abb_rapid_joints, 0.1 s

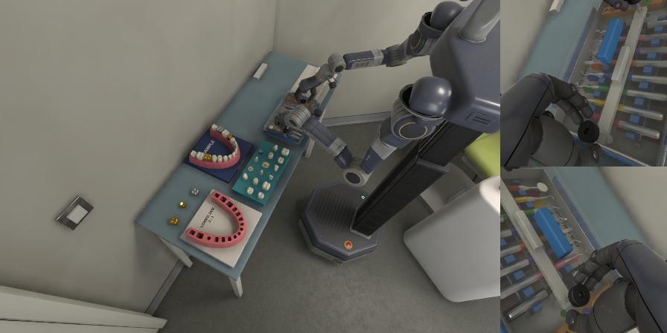R joints 68 45 -102 100 36 -53 12, 465 -157 71, -1 0 -100, 88 47 -1, 31, tips 15 24 124, 24 70 125, 6 70 125, -9 40 65, -21 39 60. L joints 9 13 -21 93 25 -74 -33, 471 69 73, -1 0 -100, -70 72 1, 31, tips 15 -24 124, 24 -69 125, 6 -69 126, -10 -40 66, -21 -39 59. Torso joints 712. Base. Camera 253 869 1025, 24 -48 -84, -89 -45 0
T_ROB_R: MoveAbsJ [68.1,44.6,-102.1,100.1,36.4,-52.8,11.7], vmax, fine, tool0;
T_ROB_R: g_MoveTo 30.8;
T_ROB_R: Set_thumb [14.8,23.9,124.1];
T_ROB_R: Set_index [23.6,69.9,125.0];
T_ROB_R: Set_middle [6.4,69.5,125.5];
T_ROB_R: Set_ring [-9.5,40.1,65.5];
T_ROB_R: Set_little [-21.4,38.9,59.5];
T_ROB_L: MoveAbsJ [9.3,12.6,-21.3,93.2,24.7,-74.2,-33.3], vmax, fine, tool0;
T_ROB_L: g_MoveTo 30.9;
T_ROB_L: Set_thumb [15.0,-23.5,124.2];
T_ROB_L: Set_index [23.6,-69.4,124.9];
T_ROB_L: Set_middle [5.8,-69.4,125.6];
T_ROB_L: Set_ring [-10.0,-39.8,65.7];
T_ROB_L: Set_little [-21.2,-39.2,59.4];
Set_torso [711.7];
Set_base [0.0,0.0,0.0];

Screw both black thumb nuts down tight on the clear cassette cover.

T_ROB_R: MoveAbsJ [63.8,55.4,-103.3,93.6,64.4,-45.6,-17.3], vmax, fine, tool0;
T_ROB_R: g_MoveTo 22.4;
T_ROB_R: Set_thumb [14.8,27.9,125.1];
T_ROB_R: Set_index [23.6,67.0,125.9];
T_ROB_R: Set_middle [6.4,64.7,125.5];
T_ROB_R: Set_ring [-9.6,40.1,64.7];
T_ROB_R: Set_little [-21.3,38.9,59.6];
T_ROB_L: MoveAbsJ [6.3,9.1,-21.6,96.9,13.3,-70.0,-15.9], vmax, fine, tool0;
T_ROB_L: g_MoveTo 21.6;
T_ROB_L: Set_thumb [15.0,-28.4,124.2];
T_ROB_L: Set_index [23.6,-66.5,124.9];
T_ROB_L: Set_middle [5.8,-63.6,124.6];
T_ROB_L: Set_ring [-10.0,-39.8,65.3];
T_ROB_L: Set_little [-20.8,-38.5,58.8];
